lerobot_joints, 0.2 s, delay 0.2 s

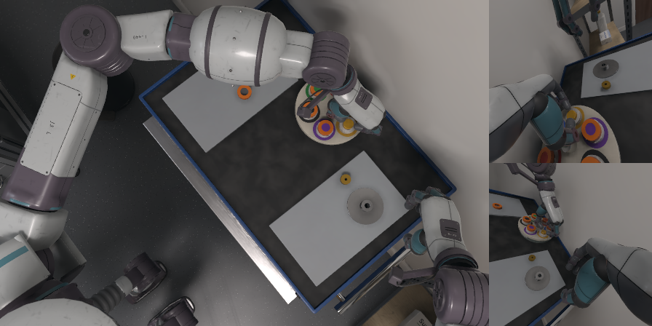R joints 144 57 -92 102 97 -65 12, 770 -225 155, 1 0 -100, 82 57 1, 46, tips 21 25 153, 34 92 155, 9 91 155. L joints 134 33 -93 84 106 -58 -15, 845 21 59, 1 3 -100, -45 89 2, 12, tips 24 -35 133, 27 -78 136, 9 -56 79. Torso joints 333. Base. Camera 486 -25 1042, 10 13 -99, 77 -63 0
{"right_j1.pos": 143.6, "right_j2.pos": 57.2, "right_j3.pos": -92.1, "right_j4.pos": 101.9, "right_j5.pos": 96.5, "right_j6.pos": -65.2, "right_j7.pos": 11.7, "right_grip.pos": 39, "right_thumb_x.pos": 21.0, "right_thumb_y.pos": 24.5, "right_thumb_z.pos": 152.7, "right_index_x.pos": 33.9, "right_index_y.pos": 91.6, "right_index_z.pos": 155.1, "right_middle_x.pos": 9.3, "right_middle_y.pos": 91.2, "right_middle_z.pos": 154.7, "left_j1.pos": 134.2, "left_j2.pos": 33.5, "left_j3.pos": -93.3, "left_j4.pos": 84.1, "left_j5.pos": 105.7, "left_j6.pos": -58.1, "left_j7.pos": -14.7, "left_grip.pos": 10, "left_thumb_x.pos": 24.1, "left_thumb_y.pos": -34.7, "left_thumb_z.pos": 132.6, "left_index_x.pos": 26.6, "left_index_y.pos": -77.7, "left_index_z.pos": 135.6, "left_middle_x.pos": 8.6, "left_middle_y.pos": -55.5, "left_middle_z.pos": 78.8, "t1.pos": 333.2, "forward.pos": 0.0, "left.pos": 0.0, "turn_left.pos": 0.0}

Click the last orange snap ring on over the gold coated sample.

{"right_j1.pos": 144.1, "right_j2.pos": 57.1, "right_j3.pos": -91.9, "right_j4.pos": 101.8, "right_j5.pos": 96.7, "right_j6.pos": -65.7, "right_j7.pos": 11.8, "right_grip.pos": 39, "right_thumb_x.pos": 21.2, "right_thumb_y.pos": 24.3, "right_thumb_z.pos": 152.7, "right_index_x.pos": 33.9, "right_index_y.pos": 91.8, "right_index_z.pos": 155.0, "right_middle_x.pos": 9.3, "right_middle_y.pos": 91.2, "right_middle_z.pos": 154.7, "left_j1.pos": 137.4, "left_j2.pos": 37.5, "left_j3.pos": -92.9, "left_j4.pos": 87.3, "left_j5.pos": 108.0, "left_j6.pos": -60.5, "left_j7.pos": -15.0, "left_grip.pos": 23, "left_thumb_x.pos": 24.1, "left_thumb_y.pos": -24.7, "left_thumb_z.pos": 133.2, "left_index_x.pos": 24.5, "left_index_y.pos": -90.9, "left_index_z.pos": 135.6, "left_middle_x.pos": 8.6, "left_middle_y.pos": -53.5, "left_middle_z.pos": 90.9, "t1.pos": 328.7, "forward.pos": 0.1, "left.pos": 0.1, "turn_left.pos": 0.0}
